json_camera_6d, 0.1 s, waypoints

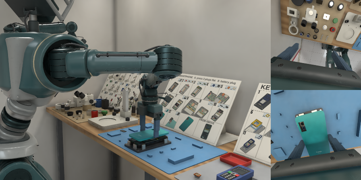R 57 172 1119, -1 99 16, 59 14 -80, 77. L -358 -145 1549, -1 99 17, 60 14 -79, 110. Base. Camera 415, 1 -99 -17
{"right": {"position": [0.057, 0.172, 1.119], "rotation": [0.810, -0.089, 0.580, 0.587, 0.137, -0.798], "gripper": 0.077}, "left": {"position": [-0.358, -0.145, 1.549], "rotation": [0.800, -0.096, 0.592, 0.600, 0.138, -0.788], "gripper": 0.110}, "base": [0.000, 0.000, 0.000]}

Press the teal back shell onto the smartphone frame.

{"right": {"position": [0.055, 0.188, 1.125], "rotation": [0.809, -0.090, 0.581, 0.588, 0.137, -0.797], "gripper": 0.073}, "left": {"position": [-0.358, -0.144, 1.549], "rotation": [0.800, -0.096, 0.592, 0.600, 0.138, -0.788], "gripper": 0.110}, "base": [0.000, 0.000, 0.001]}
